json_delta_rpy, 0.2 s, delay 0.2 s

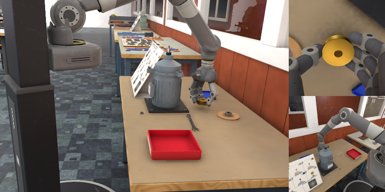R 702 -124 51, 0 0 -100, -3 100 0, 49, tips 0 -35 176, 30 29 177, 0 37 179, -30 28 178. Base. Camera -317 -1035 488, 55 77 -31, 82 -57 4

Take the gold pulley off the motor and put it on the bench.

{"arm": {"position": {"x": 0.2, "y": -0.5, "z": -7.8}, "grip": 0.22, "thumb": {"thumb_x": 0.0, "thumb_y": -2.0, "thumb_z": -0.2}, "middle": {"middle_x": 0.0, "middle_y": 3.0, "middle_z": 1.1}}}
